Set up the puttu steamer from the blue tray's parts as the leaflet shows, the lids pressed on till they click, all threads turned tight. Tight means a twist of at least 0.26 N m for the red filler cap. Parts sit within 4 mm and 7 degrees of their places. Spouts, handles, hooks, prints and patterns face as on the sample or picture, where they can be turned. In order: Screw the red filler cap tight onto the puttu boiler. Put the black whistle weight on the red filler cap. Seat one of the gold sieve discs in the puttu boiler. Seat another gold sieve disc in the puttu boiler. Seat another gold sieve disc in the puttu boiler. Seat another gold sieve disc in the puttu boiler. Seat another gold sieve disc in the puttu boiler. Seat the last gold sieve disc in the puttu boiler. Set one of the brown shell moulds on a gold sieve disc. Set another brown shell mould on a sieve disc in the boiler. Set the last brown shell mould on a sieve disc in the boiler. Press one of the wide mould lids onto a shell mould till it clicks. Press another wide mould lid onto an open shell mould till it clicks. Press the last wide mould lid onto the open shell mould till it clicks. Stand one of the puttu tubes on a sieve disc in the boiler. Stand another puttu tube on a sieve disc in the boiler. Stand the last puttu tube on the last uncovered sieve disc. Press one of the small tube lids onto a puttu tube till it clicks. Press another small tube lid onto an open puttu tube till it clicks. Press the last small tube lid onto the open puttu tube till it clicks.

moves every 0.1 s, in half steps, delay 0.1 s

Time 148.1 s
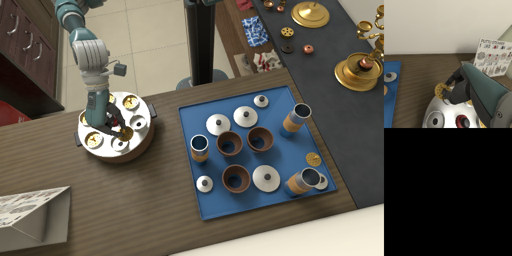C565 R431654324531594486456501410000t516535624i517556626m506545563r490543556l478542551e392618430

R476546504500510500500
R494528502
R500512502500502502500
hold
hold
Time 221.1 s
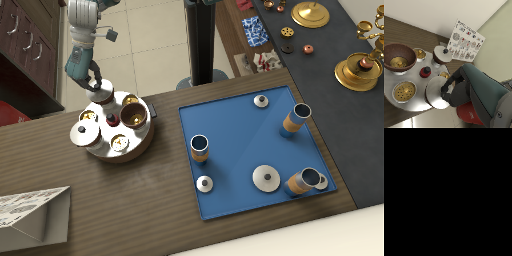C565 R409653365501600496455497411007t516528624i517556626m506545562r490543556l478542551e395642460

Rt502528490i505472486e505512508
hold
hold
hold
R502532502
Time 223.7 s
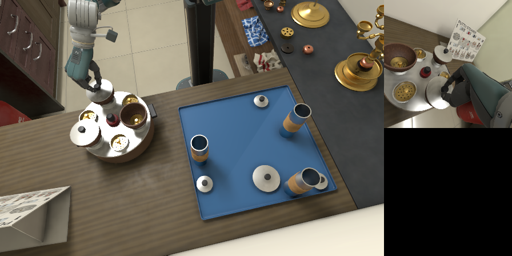C565 R409653365501600497455497410007t515528624i516556626m506545562r490543556l478542551e395642459

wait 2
Rt502515496i503485494
R502508500t500501500i500499500
R502506500t500499500i500501500
R502504500t500499500i499501500
R502502500t500498500i499502500
R502496500t500498500i499503500
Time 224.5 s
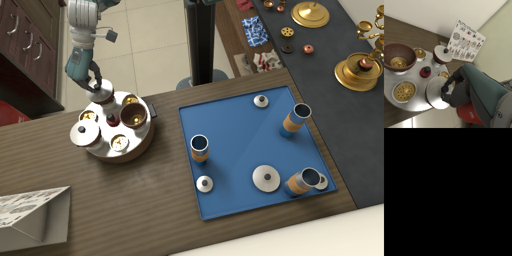C565 R409653365501600497455498410010t515526624i516557626m506545562r490543556l478542551e395642460

R502482500t500493500i499513499m500499504r500499504l500499503
R508466499t500493500m500500505e495494480
R531450488t500496500m500499507r500498507l501498506e492482451
R558442474t501501500i500503500m500500503l501499503e487464427
R589456458t501504500m500500504r500500503l500500503e487446411
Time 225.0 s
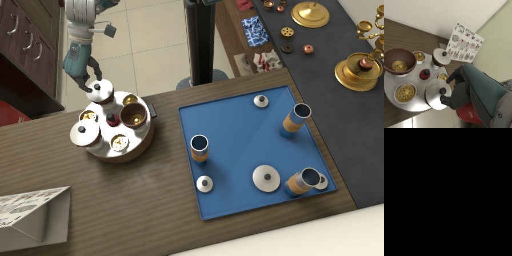C565 R411647364501600497455498411023t514519624i515570625m507545568r490541560l478540555e394640454

R610480448502500500500r500500502l500500502e491436401
R618500445t500503500i500499500r500500502e500430398
R620508445m500500502r500500502e508424398
R620510447r500500502l501500501e522422393
R618508447500500500500m500500502
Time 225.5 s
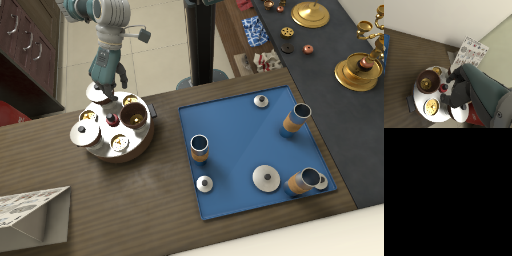C565 R438642351501600498455499411019t515523624i515570625m507544572r490541565l478540558e392622428

R618506445
R618508445500502500500m500499501
R620508447l500499501e576432395
R620508449e585440404
R618506449e593452413
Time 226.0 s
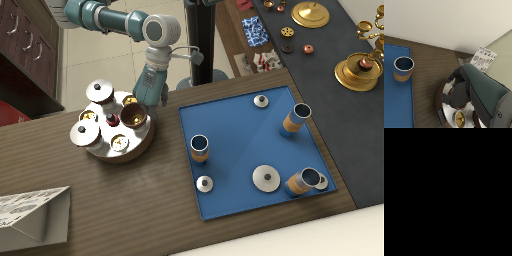C565 R472645334500600499454499411018t515524624i515570625m507543574r490541566l479539560e412598393

R618508449e600464419
R618506447500500500500
R618508447
R618510449500500498500
R616512448500500498500
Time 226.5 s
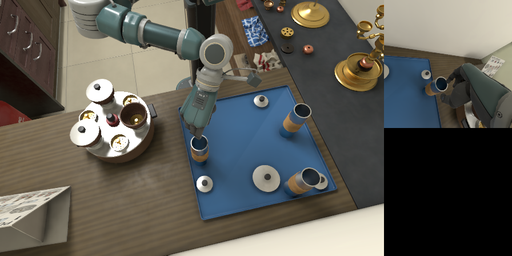C565 R501647320500600500454500411018t515524624i515570625m507543574r490540566l478539560e436592376

R616516448
R614524448500500500500
R612536450
R606548452
R595566457
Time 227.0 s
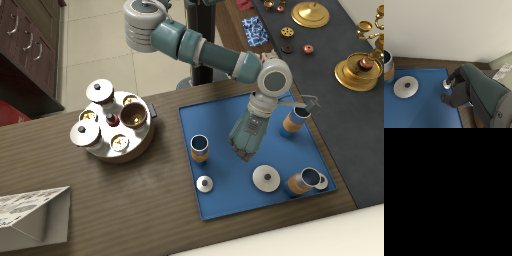C565 R534655305500600501454501411018t515524624i515570625m507543574r490540566l478539560e475597366

R581582464
R556596476
R529596486500500500500
R508578495
R500556498498500500500
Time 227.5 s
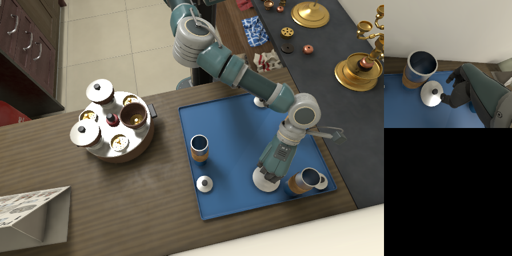C565 R550678297500600502454502411018t515524624i515570625m507543574r490540566l478539560e494612367

R500530502
R500512502
hold
hold
hold
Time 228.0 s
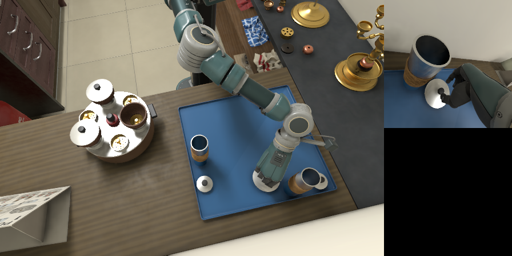C565 R550684297500600501454501411018t515524624i515570625m507543574r490540566l478539560e495614367

hold
R500498504
R500498506
R498498506
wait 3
R500512504
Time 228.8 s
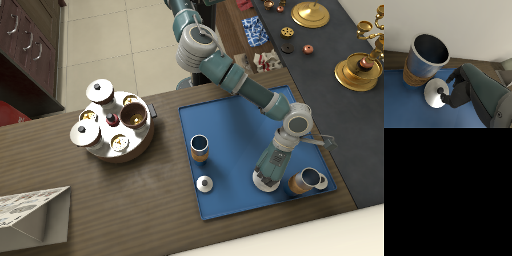C565 R550684297500600501454501411018t515524624i515570625m507543574r490540566l478539560e494614366

R500526506498500502500
R500530506
R500526506
R500522504
R500518504
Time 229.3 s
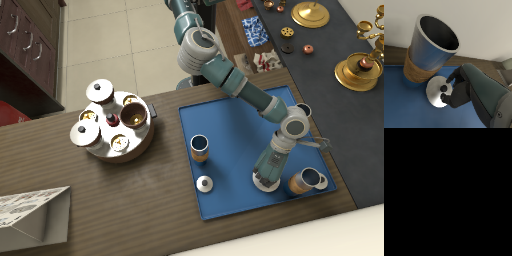C565 R549690298500600500454500411018t515524624i515570625m507543574r490540566l478539560e495617367

hold
hold
hold
R500500502t500504500i500496500
R500502502
Rt500504500i500496500
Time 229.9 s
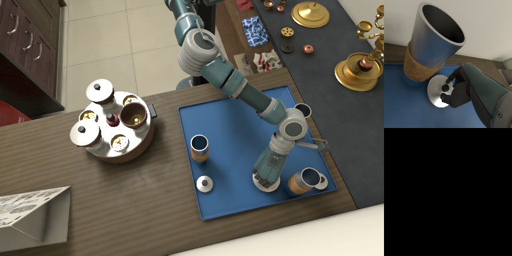C565 R549692297500600500454500411015t515526624i515568625m507543574r490540566l478539560e495619367

R502502504t500503500i500496500
R502500504t500503500i500496500
R500496504t500503500i500496500
R500494504t500499500i500495500
R500490502i500495500
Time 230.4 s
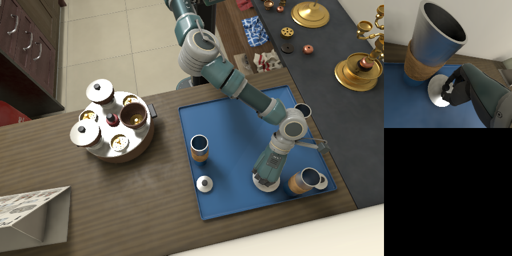C565 R549692298500600500454500411008t515529624i516562626m507543574r490540566l478539560e495619367

R502476502t500504499i500496499
R502456502t501516496i502487495m500500498r500500497l501501498
R500428502t502522493i503482492m500500497
R496404504i503481492m500500497r500500497l501500497
R481388511t502522492i504479491m500500497r500500497l501500497
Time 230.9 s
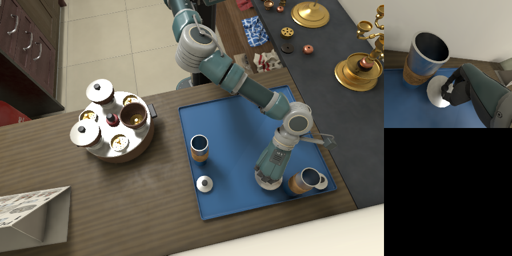C565 R549678297500600500454500411005t515531624i516559625m507544571r490540564l479539558e492611366

R462386519t503525491i505477490m500500497r500500497
R438396527t503526490i505476489m500500497r500500497l500500498
R419410534m500500497r500500497l500500498
R405428541m500500497l500500498
R396442544502498500500m500500497r500501497l500501498
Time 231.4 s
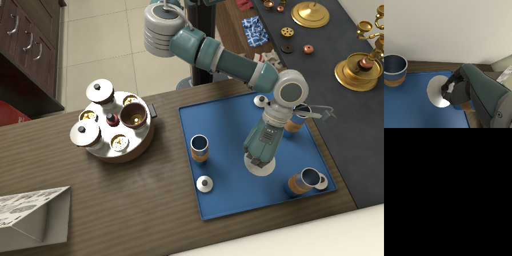C565 R535655303500600500454500411005t515531624i516559625m507544567r490540560l479539554e476597366

R390456548e382470525
R388464548m500501497l500501498
R386472550
R384476550r500501499l500501499
R384480550
